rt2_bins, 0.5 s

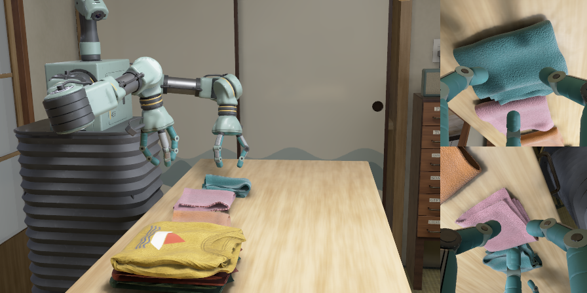R 331 -253 970, 13 14 -98, -51 86 5, 34, tips 0 -25 147, 22 13 147, -22 13 147. L 457 -9 903, 0 -24 -97, 98 21 -6, 66, tips 0 41 147, 35 -20 146, -35 -20 146. Base. Camera 749 -1613 1290, -19 96 -20, 98 18 -3

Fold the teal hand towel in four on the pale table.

0 128 128 128 128 128 128 192 128 128 128 128 128 128 128 128 128 128 145 135 136 112 63 137 128 128 128 128 128 128 128 128 128 128 128 128
